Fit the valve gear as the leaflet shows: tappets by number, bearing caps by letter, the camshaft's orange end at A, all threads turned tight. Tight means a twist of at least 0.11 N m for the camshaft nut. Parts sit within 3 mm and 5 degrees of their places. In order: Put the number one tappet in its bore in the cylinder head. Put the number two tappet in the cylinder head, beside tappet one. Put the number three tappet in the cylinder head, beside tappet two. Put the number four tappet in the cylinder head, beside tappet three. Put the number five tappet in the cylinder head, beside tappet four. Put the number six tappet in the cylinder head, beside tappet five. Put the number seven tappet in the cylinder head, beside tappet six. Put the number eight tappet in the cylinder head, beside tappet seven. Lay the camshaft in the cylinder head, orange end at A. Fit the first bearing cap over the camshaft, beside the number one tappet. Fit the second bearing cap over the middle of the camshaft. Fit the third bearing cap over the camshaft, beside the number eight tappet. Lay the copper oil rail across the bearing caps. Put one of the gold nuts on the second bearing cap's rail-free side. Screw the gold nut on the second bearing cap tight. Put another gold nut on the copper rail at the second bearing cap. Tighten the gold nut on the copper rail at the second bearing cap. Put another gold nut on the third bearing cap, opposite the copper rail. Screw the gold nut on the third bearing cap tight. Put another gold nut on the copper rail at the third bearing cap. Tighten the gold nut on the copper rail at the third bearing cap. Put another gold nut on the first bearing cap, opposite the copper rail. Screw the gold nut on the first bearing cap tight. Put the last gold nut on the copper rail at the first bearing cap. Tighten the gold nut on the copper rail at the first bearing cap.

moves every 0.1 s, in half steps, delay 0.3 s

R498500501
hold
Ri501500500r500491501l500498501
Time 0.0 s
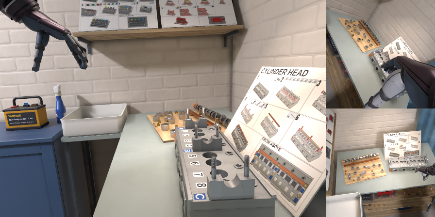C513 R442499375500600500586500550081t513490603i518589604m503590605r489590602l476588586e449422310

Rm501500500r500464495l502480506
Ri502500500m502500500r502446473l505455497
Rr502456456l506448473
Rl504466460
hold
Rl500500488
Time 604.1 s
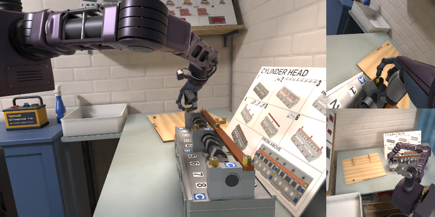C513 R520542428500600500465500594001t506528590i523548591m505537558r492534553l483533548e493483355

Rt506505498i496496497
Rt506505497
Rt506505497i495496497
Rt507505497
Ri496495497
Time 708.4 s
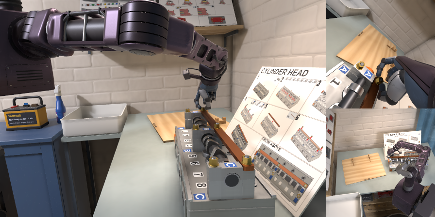C513 R534542428500600500499500600000t506529590i523547591m505537559r492535553l481534547e493484356

Rt506504497i496495497
Rt506505497
Rt506505497i496495497
Rt505506497
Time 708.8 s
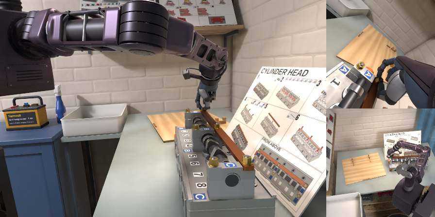C513 R534542428500600500499500600001t508529591i521548592m505537559r492535553l481534547e493484356

Rt505506497
hold
Rt501498500i499503500
Rt501496500i499506500
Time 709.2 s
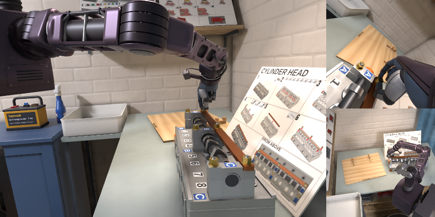C513 R534542428500600500499500600003t514528590i516549593m505537559r492535553l481534547e493484356

Rt499496500
Rt496498500i503503500
Rt491500500i507499500
Rt489502500i509496500
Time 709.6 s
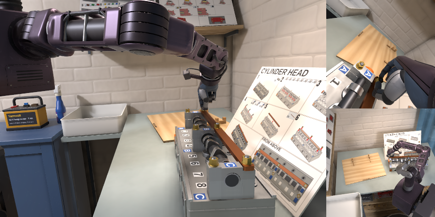C513 R534542428500600500499500600006t516526590i515552592m505537559r492535553l481534547e493484356

Rt492503500i507495500
Rt498504500i502494499
Rt503507499i497493498
Rt506508498i495492497
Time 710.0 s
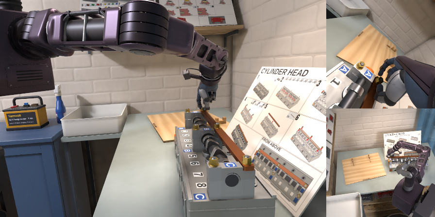C513 R534542428500600500499500600008t508525590i521553593m505537559r492535553l481534547e493484356

Rt506506499
Ri497495498
Rt506504498
Rt506504497i496495497
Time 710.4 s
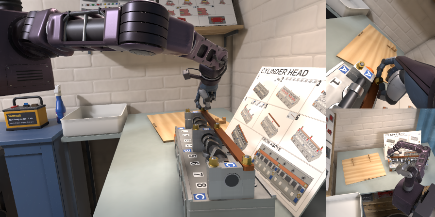C513 R534542428500600500499500600000t506530590i522547592m505537559r492535553l481534547e493484356

Rt507504497
Ri496495497
Rt506505497i497495497
R497500500t505506497i497495497
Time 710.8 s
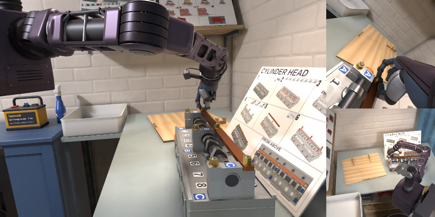C513 R534542428500600500499500600001t509529591i521548593m505537559r492535553l481534547e493484356

hold
Rt502498500i499502500
Rt501497500i499505500
Rt501496500
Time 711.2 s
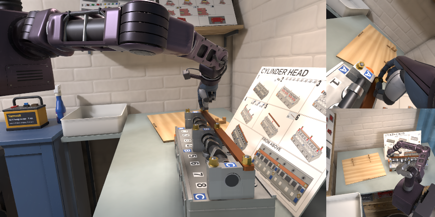C513 R534542428500600500499500600003t514528591i516549593m505537559r492535553l481534547e493484356

Rt498497500i502504500
Rt493499500i506501500
Rt489501500i509498500
Rt490502500i508496500
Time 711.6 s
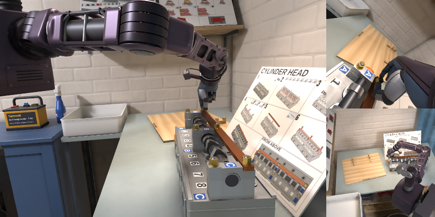C513 R534542428500600500499500600007t516525590i515553593m505537559r492535553l481534547e493484356

Rt495504500i504495499
Rt502506499i499493498
Rt505509498i495491497
Rt506507499
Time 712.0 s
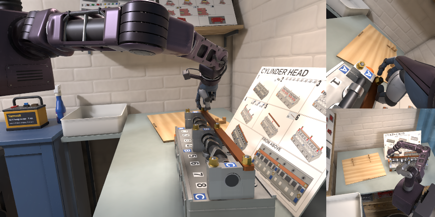C513 R534542428500600500499500600007t506525590i523553593m505537559r492535553l481534547e493484356

Rt505505499
Rt506504498i497496498
hold
Rt506504497i496496497
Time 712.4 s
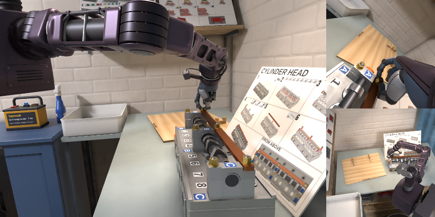C513 R533542428500600500499500600000t507530590i522547592m505537559r492535553l481534547e493484356

Rt506505497
Rt506505497i497495497
Rt505506497i498495497
Rt504506497
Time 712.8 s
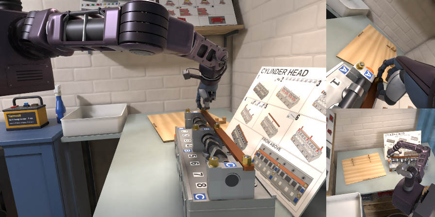C513 R534542428500600500499500600002t510528591i520548593m505537559r492535553l481534547e493484356

Rt501499500i498501500
Rt501497500i499503500
Rt501496500i499505500
Rt499497500i500504500
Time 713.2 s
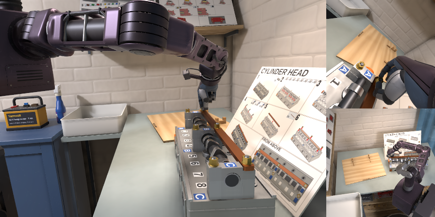C513 R534542428500600500499500600003t515528590i516549592m505537559r492535553l481534547e493484356

Rt495498500i504502500
R498500501t491500500i508499500
Rt490502500i510497500
Rt493503500i506496500
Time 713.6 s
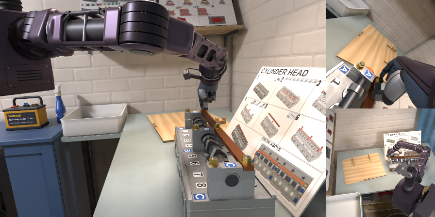C513 R534542428500600500499500600008t516524590i515554593m505537559r492535553l481534547e493484356

Rt499505500i501494499
Rt504508499i496492498
Rt506509498i495491497
Rt505505499i496494498
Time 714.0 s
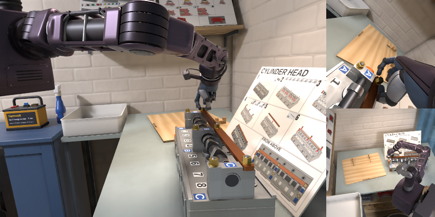C513 R534542428500600500499500600006t505525590i525552593m505537559r492535553l481534547e493484356

Rt505504498i497495497
Rt506504498i497496497
Rt506504497i496496497
Rt506505497
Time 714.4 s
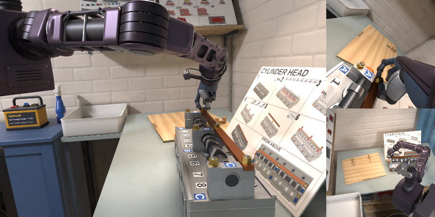C513 R534542428500600500499500600000t507530591i522547593m505537559r492535553l481534547e493484356

Rt506505497i496495497
Rt505505497
Rt505506497
hold
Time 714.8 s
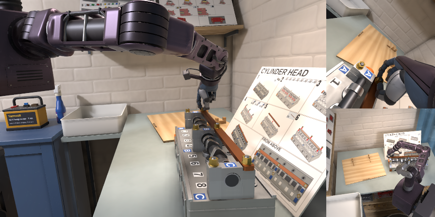C513 R534542428500600500499500600002t511528591i519549593m505537559r492535553l481534547e493484356

Rt501498500i499502500
Rt501496500i499505500
Rt500496500
Rt497498500i502503500
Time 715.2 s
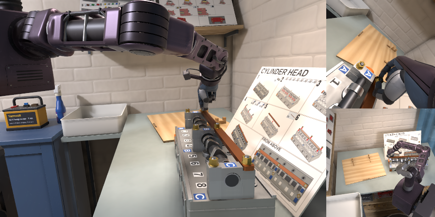C513 R534542428500600500499500600003t515528590i516549593m505537559r492535553l481534547e493485356

Rt492500500i506500500
Rt489501500i509498500
Rt491502500i507496500
Rt497504500i503495499
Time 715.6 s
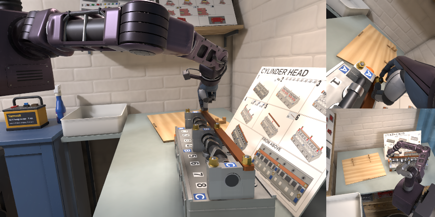C513 R534542428500600500499500600009t515524590i515554593m505537559r492535553l481534547e493484356

Rt503507499i498493498
Rt506509498i496492497
Rt506506499i496494498
hold
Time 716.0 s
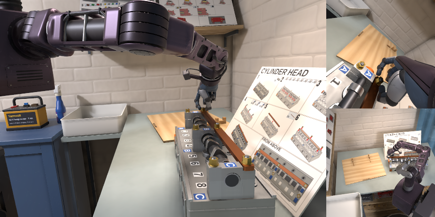C513 R534542428500600500499500600005t505526590i524550593m505537559r492535553l481534547e493484356

Rt505504498
Rt505504497i496495497
Rt506504497
Rt506505497i496495497
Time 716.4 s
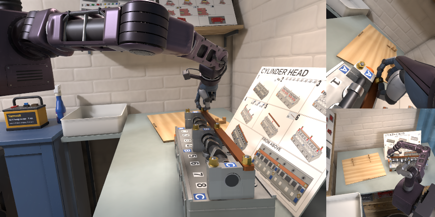C513 R534542428500600500499500600000t508529591i522548592m505537559r492535553l481534547e493484356

Rt506506497i497495497
Rt505506497
Rt504506497
Rt502499500i499501500
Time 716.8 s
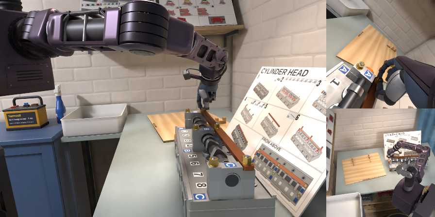C513 R534542428500600500499500600003t511528591i519549593m505537559r492535553l481534547e493484356

Rt501497500i498504500
Rt501496500i499505500
Rt499497500i501504500
Rt494499500i505501500
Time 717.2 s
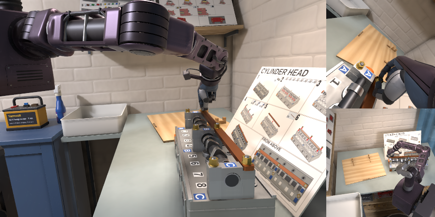C513 R534542428500600500499500600003t515527590i516549593m505537559r492535553l481534547e493485356

Rt490501500i509498500
Rt490502500i509496500
Rt494503500i505496499
Rt500506499i499494498
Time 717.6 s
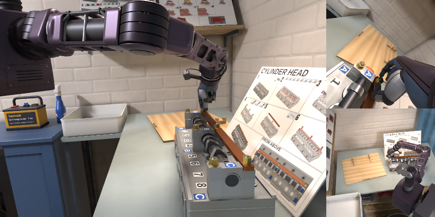C513 R534542428500600500499500600009t514524590i517554593m505537559r492535553l481534547e493484356

Rt504508498i495492497
Rt505508498i495492497
Rt505505499
Rt506504499i497495498
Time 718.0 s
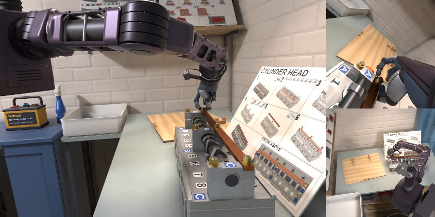C513 R534542428500600500499500600004t505527590i524549592m505537559r492535553l481534547e493484356

Rt506504498
Rt506504497i496496497
Rt506505497i496495497
Rt507505497i496495497
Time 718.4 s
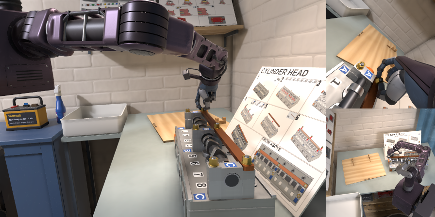C513 R533542428500600500499500600001t508529591i522548592m505537559r492535553l481534547e493484356

Ri497494497
Ri498494497
Rt503506497
Rt501498500i499503500
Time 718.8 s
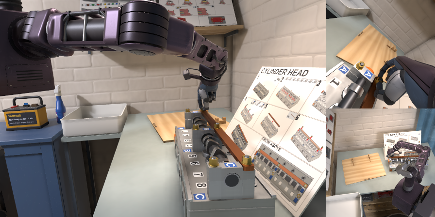C513 R534542428500600500499500600003t513528591i517549593m505537559r492535553l481534547e493484356

Rt501496500i499506500
Rt499496500i500505500
Rt496498500i504503500
Rt491500500i507499500
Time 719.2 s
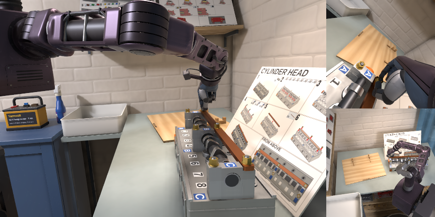C513 R534542428500600500499500600004t516527590i515550593m505537559r492535553l481534547e493485356

Rt489502500i509497500
Rt492503500i507496499
Rt498505500i502494499
Rt503507499i497492498
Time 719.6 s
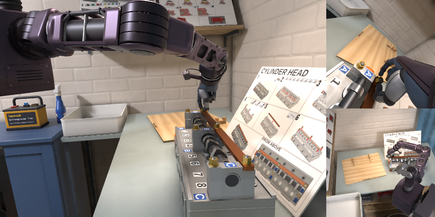C513 R534542428500600500499500600008t510525590i520554593m505537559r492535553l481534547e493484356

Rt506508498i495491497
Rt506505499i496494498
hold
Rt506504498i496496497
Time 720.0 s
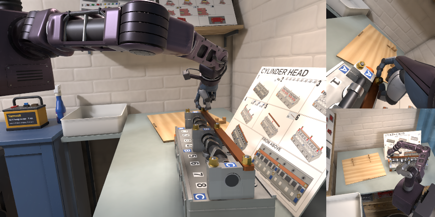C513 R534542428500600500499500600000t506530590i523547592m505537559r492535553l481534547e493484356

Rt506504497
Rt506504497i496496497
Rt506505497
R497500500t506505497i497495497
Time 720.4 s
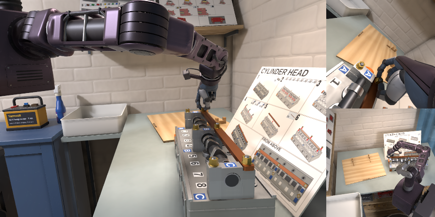C513 R534542428500600500499500600001t508529591i521548593m505537559r492535553l481534547e493484356

Rt505506497
hold
Rt502498500i499501500
Rt501497500i499505500
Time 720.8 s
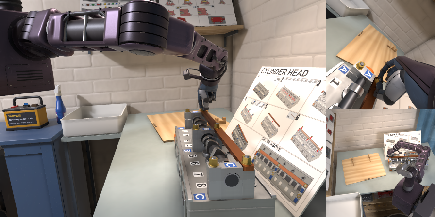C513 R534542428500600500499500600003t514528590i517549592m505537559r492535553l481534547e493485356

Rt501496500i499505500
Rt498497500i502504500
Rt493499500i506501500
Rt490501500i509498500
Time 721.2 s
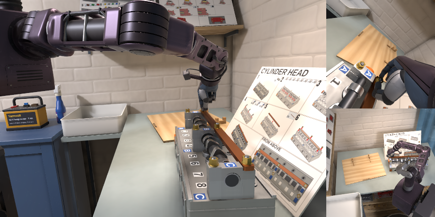C513 R534542428500600500499500600006t516526590i515552592m505537559r492535553l481534547e493484356

Rt490502500i508496500
Rt495504500i504495499
Rt501506499i499493498
Rt505508498i495491497
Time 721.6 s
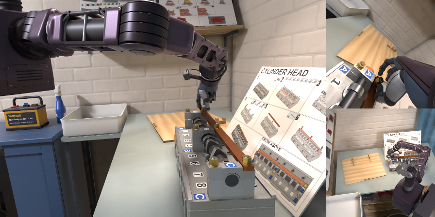C513 R534542428500600500499500600008t508525590i522553592m505537559r492535553l481534547e493484356

Rt506506499
hold
Rt505504499
Ri497496498
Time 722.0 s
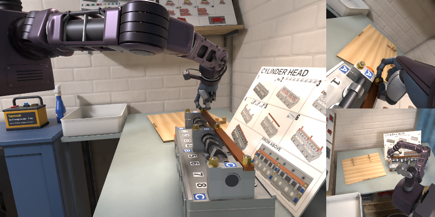C513 R533542428500600500499500600000t507530590i522547591m505537559r492535553l481534547e493484356

Rt505504498
Ri496496497
Rt505505497
Rt505505497
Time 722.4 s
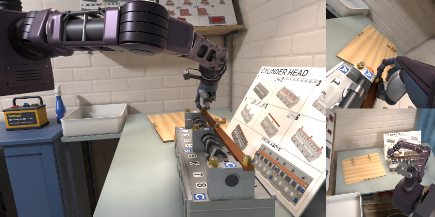C513 R533542428500600500499500600001t508529591i521547592m505537559r492535553l481534547e493484356

hold
Rt500499500i499500500
Rt499498500i501503500
Rt498497500i501505500
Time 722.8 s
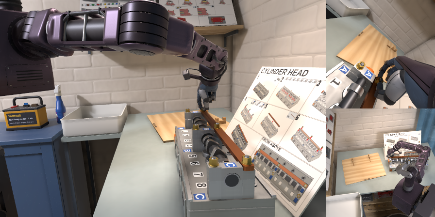C513 R534542428500600500499500600003t512528590i518549592m505537559r492535553l481534547e493484356

Rt497497500i502504500
Rt496499500i503501500
Rt495500500i505498500
Rt494501500i505497500
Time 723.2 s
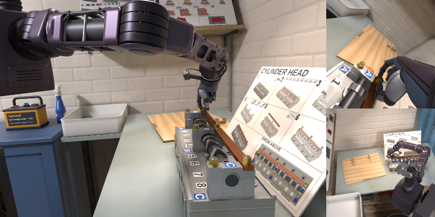C513 R534542428500600500499500600007t511526590i519553592m505537559r492535553l481534547e493484356

Rt497502500i503497500
Rt501505499i499495499
Rt505508499i496493498
Rt506508498i495492497
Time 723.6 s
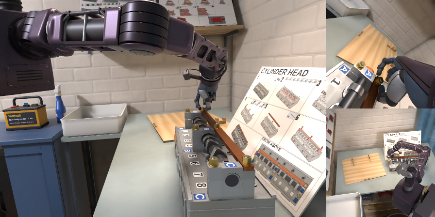C513 R534542428500600500499500600006t505525590i524551592m505537559r492535553l481534547e493484356

Rt505505499
Ri497495498
hold
hold
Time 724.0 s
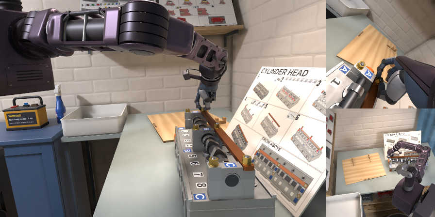C513 R533542428500600500499500600000t508530590i522547592m505537559r492535553l481534547e493484356

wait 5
Rt502504498i499496498
Rt499499499i501500499
Rt496496500i503503500
Rt497496500i502504500
Rt501496500i499505500
Rt506497500i494505500
Rt509498500i492504500
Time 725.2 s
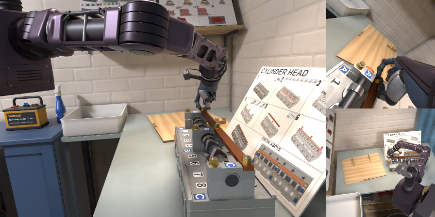C513 R534542428500600500499500600002t507529590i523548592m505537559r492535553l481534547e493484356

Rt499500500i501500500
Rt500499500i500501500m500500501r500500501
Rt502499500i496501499m500499503r500499503l500500501
Rt505498500i494502499
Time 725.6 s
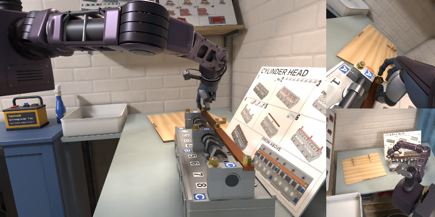C513 R534542428500600500499500600009t511524590i519554592m505537559r492535553l481534547e493484356

hold
Rl501499502
R498500501500496500500
R498500501500482500500
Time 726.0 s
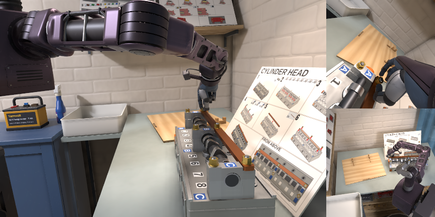C513 R534542428500600500499500600010t513523590i516555592m505536562r492534555l481534548e493484356

R497500503501470502500
R497500503501466502500
R498500501500466500500
R498500501497466500500
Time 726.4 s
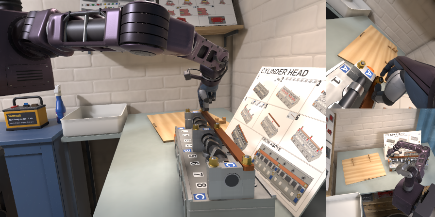C513 R534542428500600500494500600011t514523590i515556591m505536562r492534556l482533550e494485357

R497500503498470501500
R496500501500482500500
hold
hold
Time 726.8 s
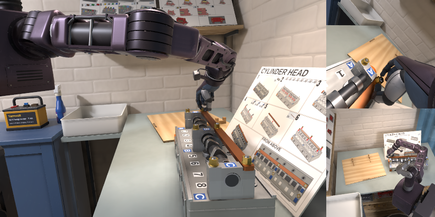C513 R534543428500600500470500595011t514523590i515556591m505536562r492534556l482533550e496487362

hold
Rt500503500i500497500
Rt500505500i500495500
hold
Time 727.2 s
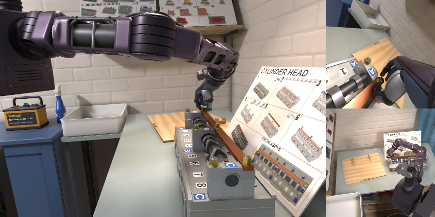C513 R533543428500600500462500593011t514523590i515556591m505536562r492534556l482533550e497488364

Ri500495500
Rt500497500i500495500
R498498501i500495500
Rt501504498i501494497r500500499l500500499
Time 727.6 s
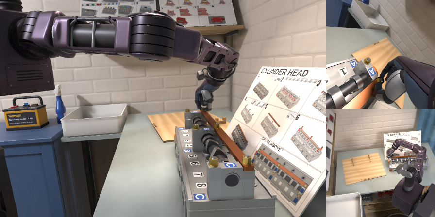C513 R533543428500600500462500593005t514527591i515552592m505536562r492534556l482533550e497488364

Rt502515493i503487491m500500498r500500497l500500498
Rt503522487i505481484m500500497
Rt503521487l501500498
R499500498500502500500t503522486i505479483m500500497r500500498l501500498
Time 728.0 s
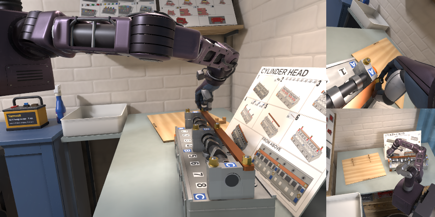C513 R533543428500600500462500593004t514526590i515548592m505536562r492534555l482533550e497488364

R499500498500510500500m500500497r500500498
R499500498500520500500r500500498l500500498
R499500498500526500500i505478483m500500497r500500498l500500498
R499500498500528500500
